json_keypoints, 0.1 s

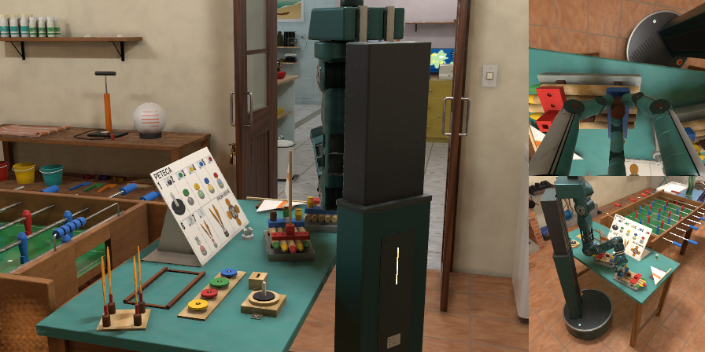R 303 -177 95, -1 -1 -100, -30 95 -1, 15, tips 0 -15 152, 15 9 152, -14 8 152. Base. Camera -1272 1100 668, 82 -52 -23, -54 -84 -1
{"arm": {"points": [304.1, -175.5, 214.9, 308.1, -193.7, 95.1, 297.5, -160.1, 94.8], "thumb": [0.0, -14.7, 152.2], "index": [14.7, 8.5, 151.9], "middle": [-13.8, 8.0, 152.0]}, "base": [0.0, 0.0, 0.000]}

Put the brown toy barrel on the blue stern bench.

{"arm": {"points": [304.0, -175.6, 209.8, 305.9, -186.7, 89.9, 299.7, -167.2, 89.7], "thumb": [0.0, -7.0, 148.4], "index": [3.7, 3.5, 146.9], "middle": [-2.2, 1.7, 145.9]}}
